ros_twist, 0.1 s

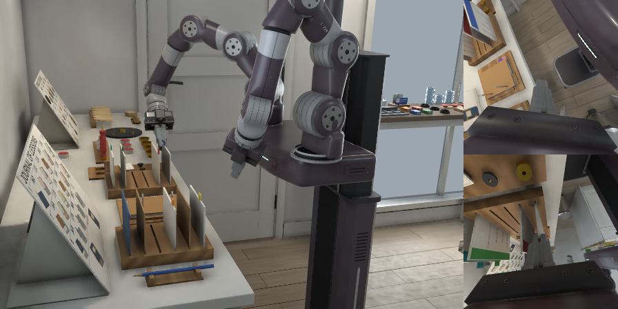R 368 -303 977, 1 71 -70, -100 1 0, 3. L 242 96 1006, 3 -52 -85, -77 54 -35, 0. Base. Camera 645 1284 1426, -30 -91 -28, -95 30 3

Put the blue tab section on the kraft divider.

right_twist: {linear: {x: -0.002, y: -0.002, z: 0.054}, angular: {x: 0.00, y: 0.00, z: 0.00}}
right_gripper: {position: 0.000}
left_twist: {linear: {x: 0.000, y: 0.000, z: 0.000}, angular: {x: 0.00, y: 0.00, z: 0.00}}
left_gripper: {position: 0.000}
cmd_vel: {linear: {x: 0.000, y: 0.000}, angular: {z: 0.00}}
